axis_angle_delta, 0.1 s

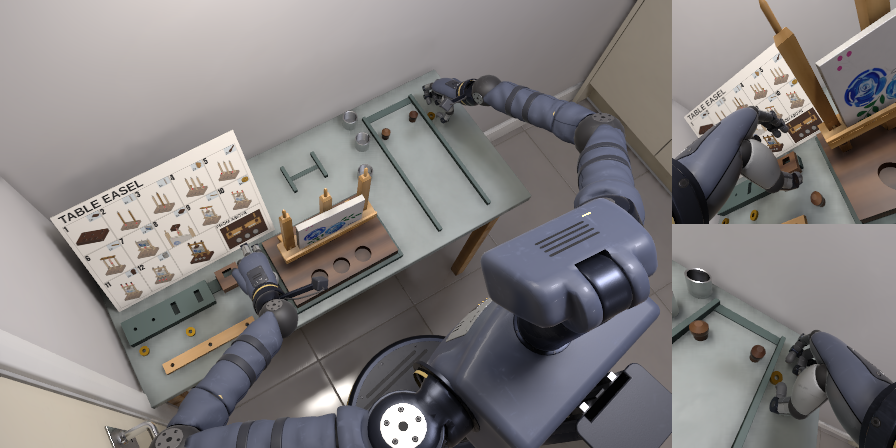R 592 -478 31, 4 17 -98, 98 -21 1, 19, tips 16 23 106, 17 71 107, 6 44 74, -10 40 66, -21 39 59. L 509 169 162, 26 -13 -96, -94 19 -28, 64, tips 15 -7 124, 24 -86 126, 7 -86 125, -10 -40 66, -21 -39 59. Base. Camera 105 339 1405, 28 -27 -92, -67 -74 1

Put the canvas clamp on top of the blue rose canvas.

right position: 0.0 0.0 0.0; gripper: 1.9; thumb: 0.0 0.0 0.0; index: -0.1 0.0 0.0; middle: 0.0 0.0 -0.1; ring: 0.0 0.0 0.0; little: 0.0 0.0 0.0
left position: 3.8 2.4 -2.4; rotation: 0.01 1.00 -0.08 6.1; thumb: 0.0 0.0 0.0; index: 0.0 -0.1 0.0; middle: 0.0 0.0 0.0; ring: 0.0 0.0 0.0; little: 0.0 0.0 0.0
base: 0.0 0.0 0.0
